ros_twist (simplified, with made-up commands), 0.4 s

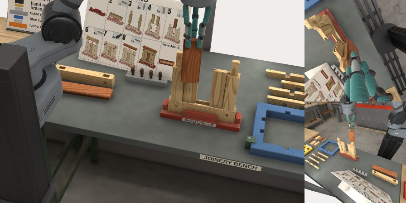R 354 -423 1157, 0 -1 -100, -97 -23 0, 22. Base. Camera -828 -593 1914, 74 18 -64, 26 -97 3

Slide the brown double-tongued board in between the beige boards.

twist: {linear: {x: 0.135, y: -0.084, z: 0.048}, angular: {x: 0.00, y: 0.01, z: -0.46}}
gripper: {position: 0.001}
cmd_vel: {linear: {x: 0.000, y: 0.000}, angular: {z: 0.000}}
